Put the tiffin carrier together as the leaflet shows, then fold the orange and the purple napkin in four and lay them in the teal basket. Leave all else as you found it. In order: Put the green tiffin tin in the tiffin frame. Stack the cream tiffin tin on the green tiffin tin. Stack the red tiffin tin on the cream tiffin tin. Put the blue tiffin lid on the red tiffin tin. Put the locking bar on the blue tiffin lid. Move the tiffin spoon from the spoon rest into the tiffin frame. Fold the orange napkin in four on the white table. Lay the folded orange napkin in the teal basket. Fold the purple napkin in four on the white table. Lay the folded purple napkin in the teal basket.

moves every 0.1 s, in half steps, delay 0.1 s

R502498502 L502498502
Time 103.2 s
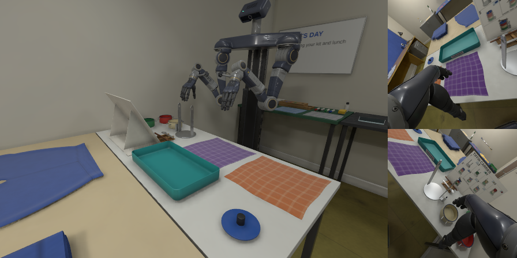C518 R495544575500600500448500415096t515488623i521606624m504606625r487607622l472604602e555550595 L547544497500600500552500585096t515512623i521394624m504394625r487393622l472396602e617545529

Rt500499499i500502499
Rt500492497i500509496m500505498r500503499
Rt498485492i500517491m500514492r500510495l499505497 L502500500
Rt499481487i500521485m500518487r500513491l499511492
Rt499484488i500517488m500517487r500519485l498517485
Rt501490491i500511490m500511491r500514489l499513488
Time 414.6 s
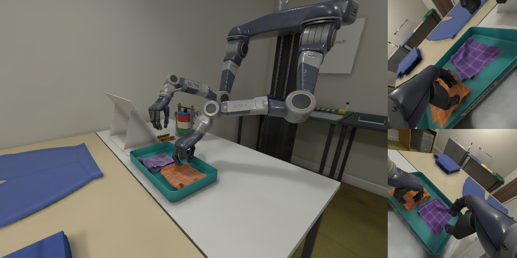C518 R464557447506599485447490416027t515526624i524568625m506568625r490540566l479539560e539535506 L490583415498600501591501541026t515474624i524433625m506433625r490459566l479461559e591526403

L507414523e488484484
L508414527e482480484
L508416529e478478489
L506432525
L504454516
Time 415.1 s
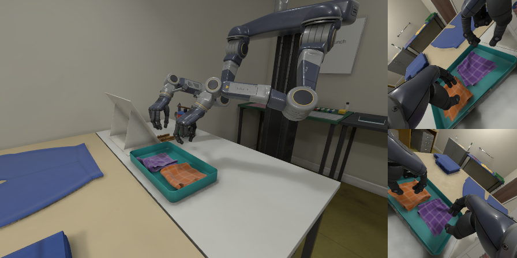C518 R464557447506599485447490416027t515526624i524568625m506568625r490540566l479539560e539535506 L492561421498600501591502541026t515474624i524433625m506433625r490459566l479461559e588522400

L503476508
L503490504
hold
hold
hold
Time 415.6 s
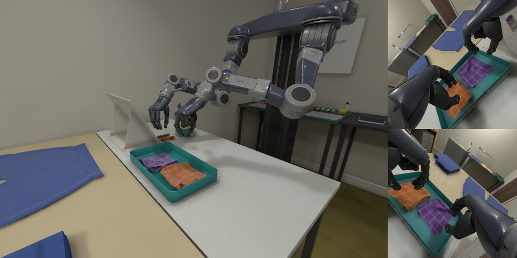C518 R464557447506599485447490416027t515526624i524568625m506568625r490540566l479539560e539535506 L492555423498600501591501541026t515474624i524433625m506433625r490459566l479461559e586520399

hold
hold
hold
hold
hold
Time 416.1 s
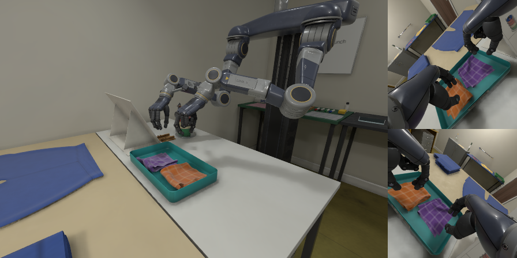C518 R464557447506599485447490416027t515526624i524568625m506568625r490540566l479539560e539535506 L492555423498600501591501541026t515474624i524433625m506433625r490459566l479461559e586520399

hold
hold
hold
hold
hold
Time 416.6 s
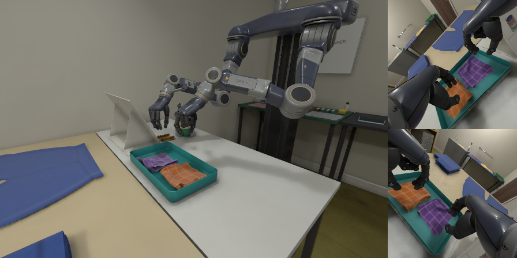C518 R464557447506599485447490416027t515526624i524568625m506568625r490540566l479539560e539535506 L492555423498600501591501541026t515474624i524433625m506433625r490459566l479461559e586520399

done
